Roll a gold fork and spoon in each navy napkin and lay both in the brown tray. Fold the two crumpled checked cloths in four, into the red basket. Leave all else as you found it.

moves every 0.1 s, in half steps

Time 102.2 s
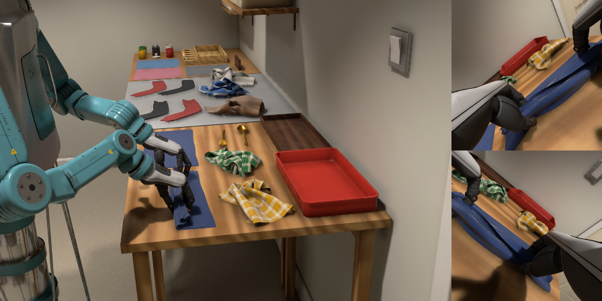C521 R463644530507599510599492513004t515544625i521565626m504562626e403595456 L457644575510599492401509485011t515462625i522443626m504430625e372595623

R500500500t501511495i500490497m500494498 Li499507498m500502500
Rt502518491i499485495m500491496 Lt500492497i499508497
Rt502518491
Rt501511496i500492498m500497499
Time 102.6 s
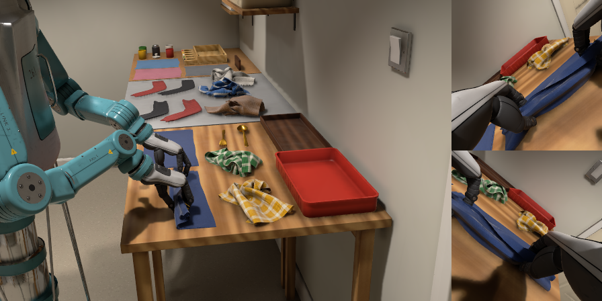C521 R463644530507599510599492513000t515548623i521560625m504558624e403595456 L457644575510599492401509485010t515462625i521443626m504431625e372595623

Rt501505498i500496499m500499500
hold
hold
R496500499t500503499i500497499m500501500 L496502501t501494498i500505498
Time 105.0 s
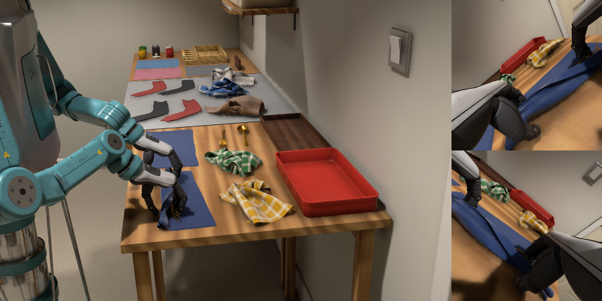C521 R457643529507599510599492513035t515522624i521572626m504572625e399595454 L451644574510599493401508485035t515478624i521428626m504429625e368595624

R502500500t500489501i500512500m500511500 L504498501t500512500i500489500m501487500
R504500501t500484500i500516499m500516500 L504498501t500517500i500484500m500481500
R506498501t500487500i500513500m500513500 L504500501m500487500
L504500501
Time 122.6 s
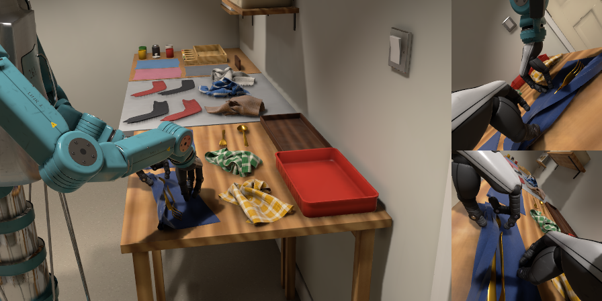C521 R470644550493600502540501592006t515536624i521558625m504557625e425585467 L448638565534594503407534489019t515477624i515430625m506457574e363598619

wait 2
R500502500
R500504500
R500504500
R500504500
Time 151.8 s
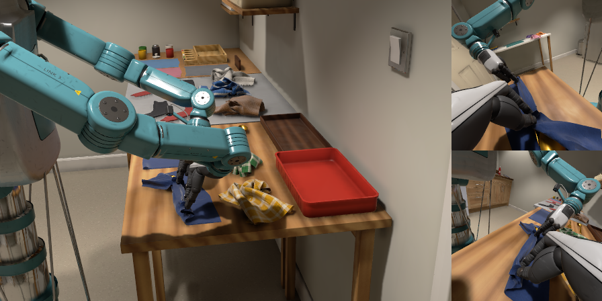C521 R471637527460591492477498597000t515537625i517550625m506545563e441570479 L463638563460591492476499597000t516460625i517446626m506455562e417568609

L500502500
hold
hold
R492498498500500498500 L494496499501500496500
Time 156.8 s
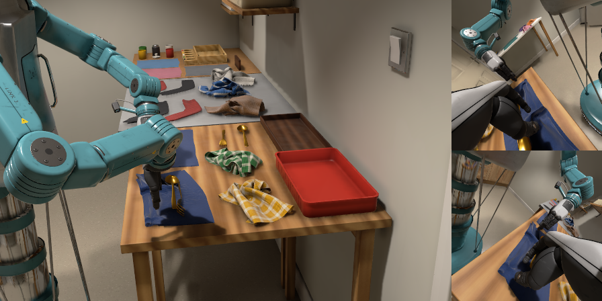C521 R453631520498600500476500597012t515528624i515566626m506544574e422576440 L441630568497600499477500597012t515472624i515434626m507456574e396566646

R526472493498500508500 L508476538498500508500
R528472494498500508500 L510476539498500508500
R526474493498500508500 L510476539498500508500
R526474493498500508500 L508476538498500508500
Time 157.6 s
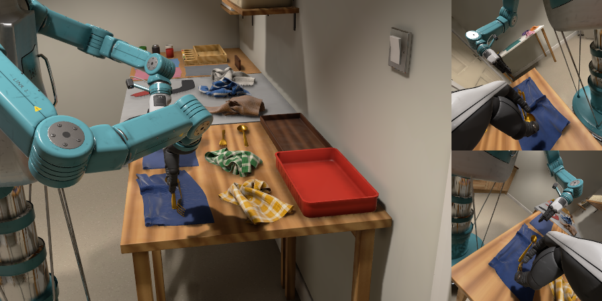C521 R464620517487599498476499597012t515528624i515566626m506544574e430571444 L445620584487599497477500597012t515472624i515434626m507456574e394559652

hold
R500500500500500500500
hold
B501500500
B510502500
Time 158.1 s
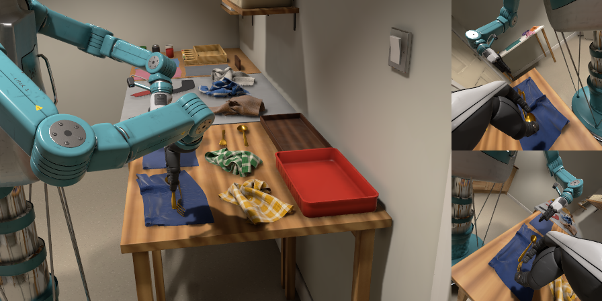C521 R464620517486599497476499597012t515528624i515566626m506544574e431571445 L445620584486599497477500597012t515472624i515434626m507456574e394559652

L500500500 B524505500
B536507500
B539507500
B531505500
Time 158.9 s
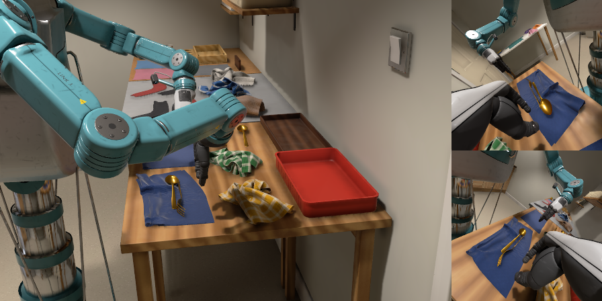C521 R480620524486599497476499597012t515528624i515566626m506544574e447570452 L461620591486599497477500597012t515472624i515434626m507456574e410559659

hold
hold
hold
hold
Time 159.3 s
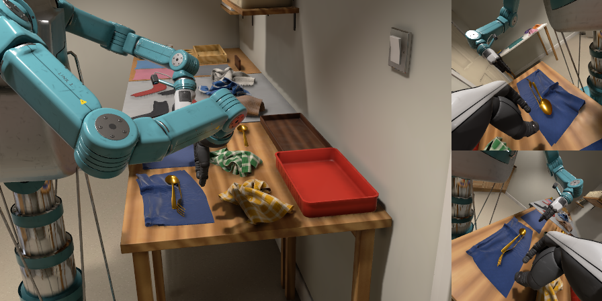C521 R480620524486599497476499597012t515528624i515566626m506544574e447571451 L461620591486599497477500597012t515472624i515434626m507456574e410559659

R500510500e497516504 L500510500e493526494
R500526500e494542507 L500526500e488562489
R500540500e494560509 L500542500e486584487
R500546500e494562507 L500546500e488584487
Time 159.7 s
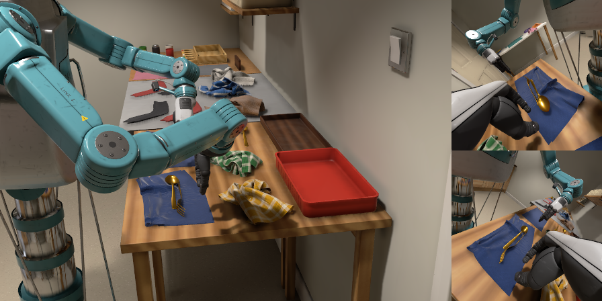C521 R480625524486599497476499597012t515528624i515566626m506544574e446578453 L461625591486599497477500597012t515472624i515434626m507456574e408570657

R500540500e497556505 L500540500e490576490
R500528500e499544504 L500526500e492560490
Re499524504 Le494538491
hold
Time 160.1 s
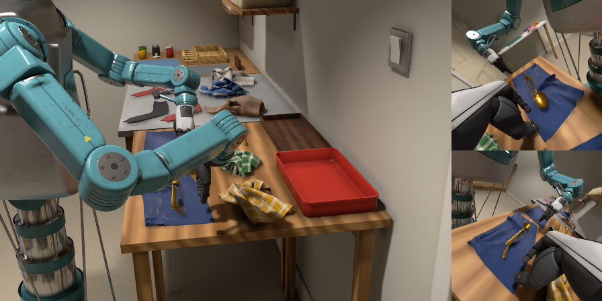C521 R481631524486599497476499597012t515528624i515566626m506544574e445588453 L461631591486599497477500597012t515472624i515434626m507456574e406583655

hold
hold
hold
R504506503498500510500t500499500 L504506501496496509500
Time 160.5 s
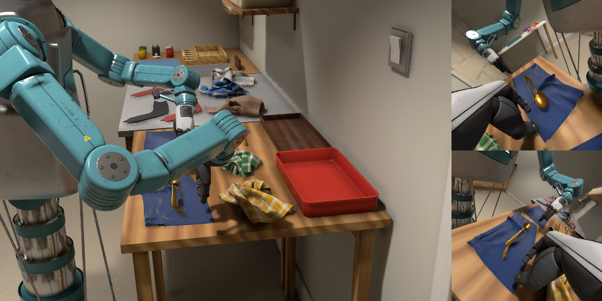C521 R480631524486599497476499597012t515528624i515566626m506544574e445587453 L461631591485599496476500597012t515472624i515434626m507456574e406583655

R505510503496502520500 L505510503492492519500
R507512506495502525500 L507512504491492523500
R507512506493500525500 L505514503493492523500
R507512504493500523500 L506514501493490523500
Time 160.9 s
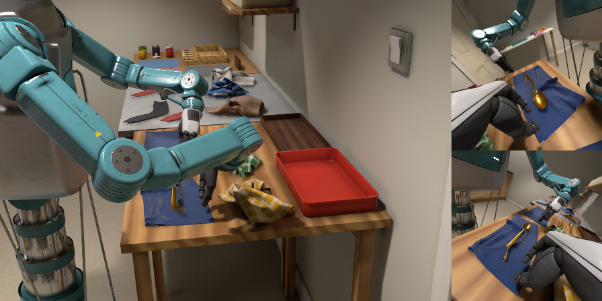C521 R481634525468594493477499597013t515527625i515566626m506544574e449587460 L462634591469595489470501595012t515472624i515434626m507456574e409584652

R507512504493502523500 L506514501491490525500
R507514504495502524500 L505512503491490523500
R507514506495502524500 L505514503491490523500
R507514506493502523500 L505514503491492523500
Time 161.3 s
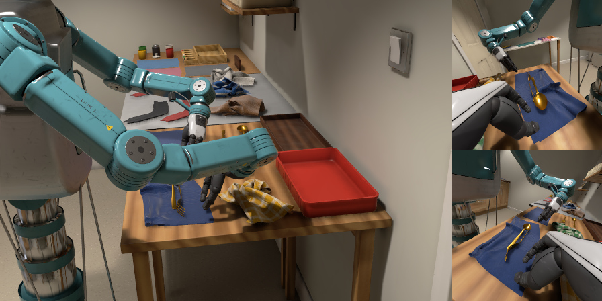C521 R482636525453588491479499598013t515527625i515566626m506544574e454586469 L463636592456588481463502593012t515472624i515434626m507456574e412586648

R507512506493500523500 L505514503493492523500
R507514504493500523500 L505514503493490523500
R505514503496502522500 L504512503494490521500
R504508503497502514500 L502508502495494513500
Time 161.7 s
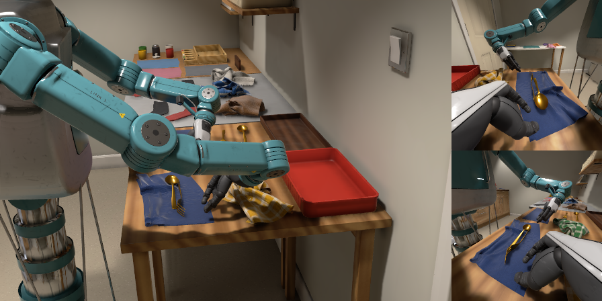C521 R483639526437577488480499598013t515527625i515566626m506544574e459582482 L463639592443577472457500590012t515472624i515434626m507456574e415587643

hold
hold
hold
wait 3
L500502500
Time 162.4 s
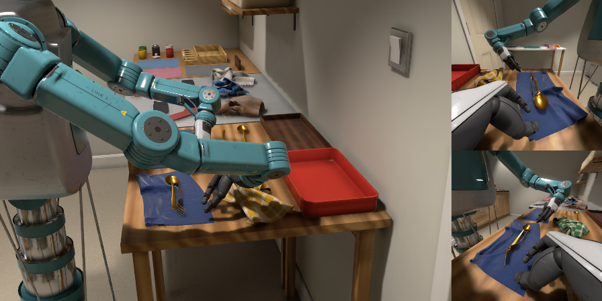C521 R483639526437577487480500598013t515527625i515566626m506544574e460581484 L463639592442577472456500590012t515472624i515434626m507456574e416587643

hold
hold
hold
R498506500 L498506500
R498514500 L496514499
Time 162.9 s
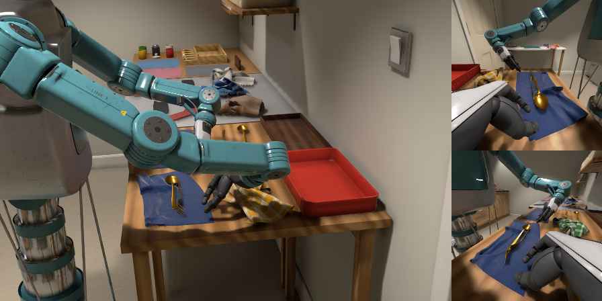C521 R483639526437577487480500598013t515527625i515566626m506544574e460581484 L463639592442577472456500590012t515472624i515434626m507456574e416587643

R498518502 L495516497
R499516504498498500500 L495516497
R500516502 L496516497500502500500
R500514502 L496514497
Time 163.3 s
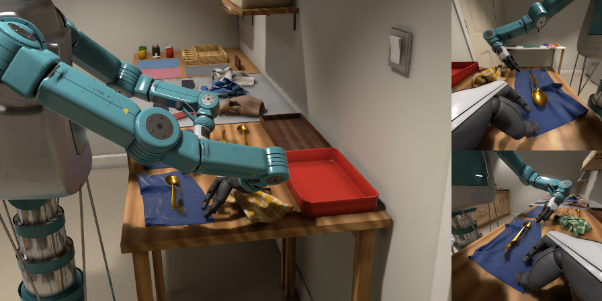C521 R482643527437577486479500598013t515527625i515566626m506544574e460581488 L462643592442576472457500590012t515472624i515434626m507456574e415588641

R500510500 L498508498
hold
hold
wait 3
R500502500 L500502500
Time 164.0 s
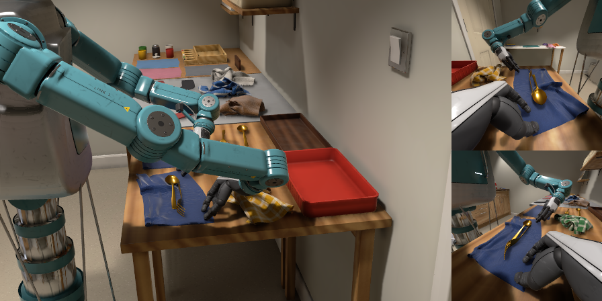C521 R482644527437577486479501598013t515527625i515566626m506544574e460580489 L462644591442577472457500590012t515472624i515434626m507456574e416588641

R500506500 L500504500
R500506500 L500506500
R500508500 L500506500
L498508500
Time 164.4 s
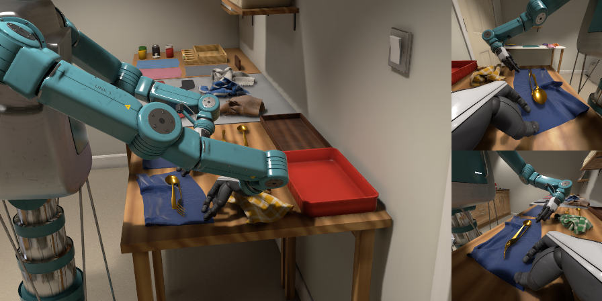C521 R482645527437577486479500598013t516527625i516566625m506544574e461579492 L462645591442577472457500590012t516473624i515434626m507456574e416589640

Lt499500500
Rt498501500i499501500
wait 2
Rt499506500i500496500 Lt499495500i500506500
R498506502 L498506500
Ri500495500 L500506498t499494500i500507500
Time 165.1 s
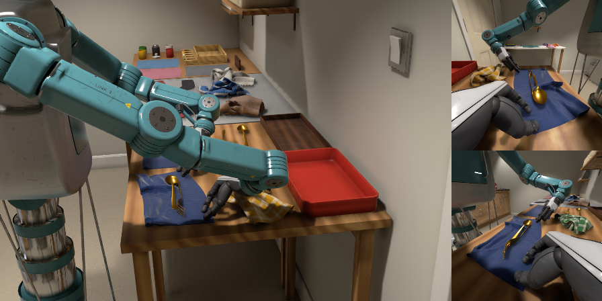C521 R482645527437577486479500598009t517530625i516564626m506544574e461579492 L462645591442577472457500590009t516470625i515436626m507456574e416589640

R498506502t499506500i500495500 L500506498t499495500i501508500
R498506502t498506500i500494500 L500506498t499495500i501508500
R498508502i500494500 Lt499495499i501509499
R498508502t498507499i500493499 L498506498t499494499i501509498
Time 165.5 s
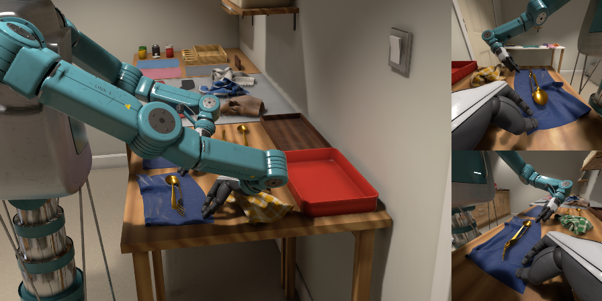C521 R482645528437577487479500598002t517535625i516560626m506544574e461579492 L462645590442577472457500590001t517466625i516444627m507456574e416589640

R498506502t498507499i500493499 L499506496t499494499i501508498
Ri501493499 L501506494t498495500
R500506500t499505500i501494500 Lt498495500
R500506502t498506500i501495500 L501504496t497494499i500503499
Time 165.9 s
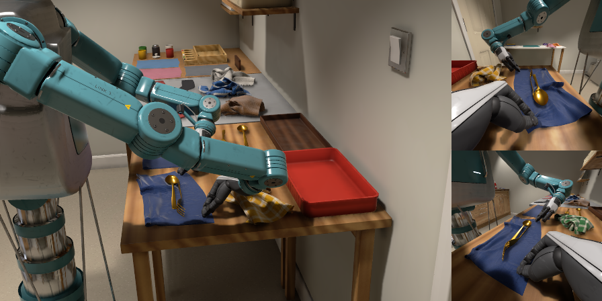C521 R482645528437577486479500598000t517540625i517553626m506544574e461579492 L462645590442576472457500590000t518463625i517450625m507456574e417589639

Ri501495499 Lt497492499
R498508502t498507499i501494498 Lt497492499
Rt498510496i501491497m500500499 Lt497492499
R498506500t499520493i503483493m500500497 Li500499500
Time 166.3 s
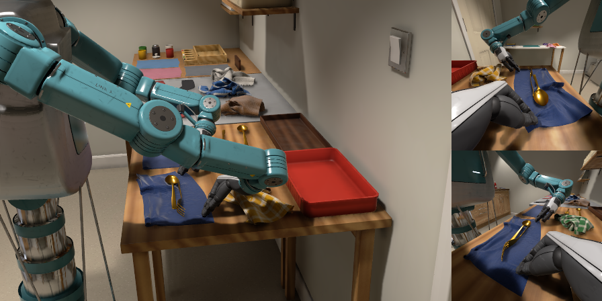C521 R482645529437577486479501598000t518540626i517550625m506544574e461579493 L463645590442576473457500590000t518461626i517450625m507456574e417589639

Rt499528489i504477489 Lt498488496i501507498m500500499
Rm500500497 Lt499481492i503515494m500500497
Ri504479490m500500497 Lt499477490i504521491
Rm500500497 Lm500500497
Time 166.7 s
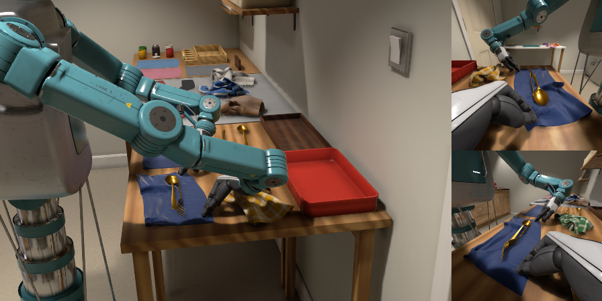C521 R482645528437577486479501598000t518541626i517550625m506544570e461579493 L462645590442576473457500590000t519458625i520449626m507456572e417589639

Rm500500497 Lm500500497
Rm500500497 Lm500500497
Rm500500497 Lm500500497
R498504502503500496500m500500497 L500502500501500496500m500500497
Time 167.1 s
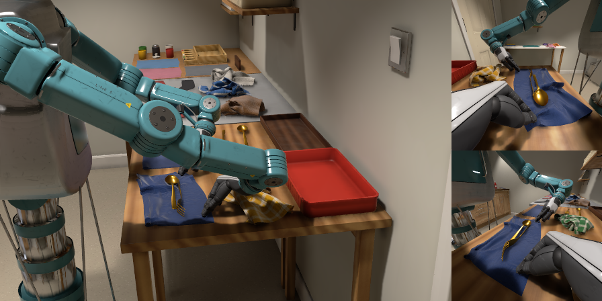C521 R482645528437577486479501598000t518541626i517550625m506544566e461579493 L462645590442576472457500590000t518458625i517449626m507456569e417589639

R496496501504500491500m500500497 L498496498504502491500m500500497
R492490498505500487500 L495492497507504485500m500500497
R493486496505498485500m500501498 L494488499507504485500t500482493i503518493m500500497
R492484498505498485500 L494486499507504485500t499488495i502512495m500500497
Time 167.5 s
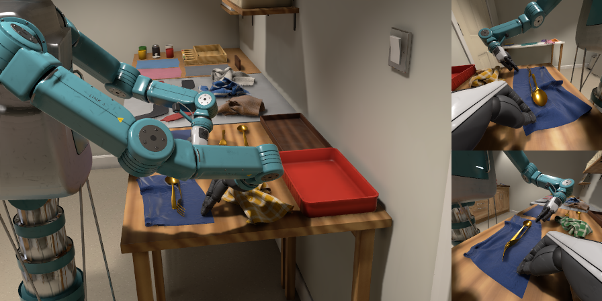C521 R482643528445582488478500598000t517541626i517550625m506544563e457585481 L462644589448582477459500591000t517458625i517448626m507456565e413589643

R494484499505498485500 L494488499505504485500t500489496i502511496m500499498
R494484499505498485500 L494488499505504485500t500487495i502513495
R494484499503498484500t498502498i500501500m500499504 L494486499507504485500t500484494i503515494
R494488499502500488500m500499507 L496490499504504489500t500482493i502517493
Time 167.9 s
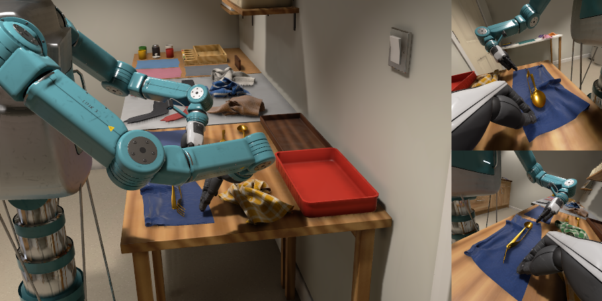C521 R481640528455589489477500597000t517542626i517551626m506545563e453588472 L461641589458589483462500592000t517458625i519448626m507455563e410588647

Rt498501499m500499508 Lt500483493
Rt500510496i502490497m500500501 Lt500482493i499518492
Rt500506498i501494498m500500497 Lt499489496i496511496m500499498
Rm500500497 Lt498496498i496504498
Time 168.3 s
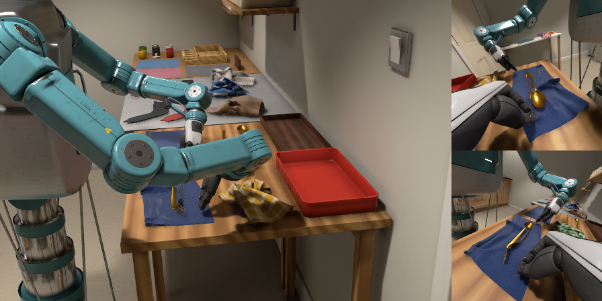C521 R480639528457590490477500597000t516542625i517552626m506544568e452588470 L461640589459590483463500593000t516457625i518448626m507455563e410588648

Rt499504498i500496498m500500499 Lt500498498i500503499m500500502
Rt499502499i500501500m500500503 Lt500497498i501503499m500501505
Ri500502501m500500505 Lt500496498i501504499m500502506
Rt499503499m500500505 Lm500501504
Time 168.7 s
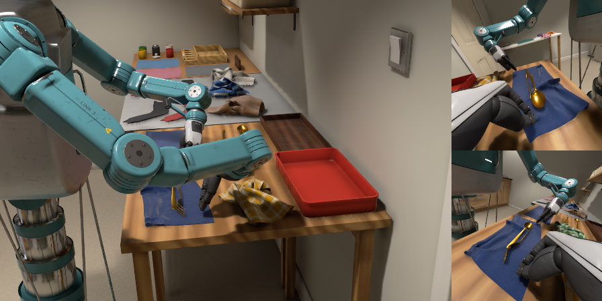C521 R480639528457590490477500597000t516538625i517550625m506544569e453588470 L461640589459590483463500593000t515459624i517448626m507456566e410588648

Rm500500504
Rt500507498i500497499m500500501
R500500500500500498500 L500500500502500498500t500496499i501503499
R500500500502500490500t500500499i500502500 L498500500504498491500t500502499i500497500m500500502
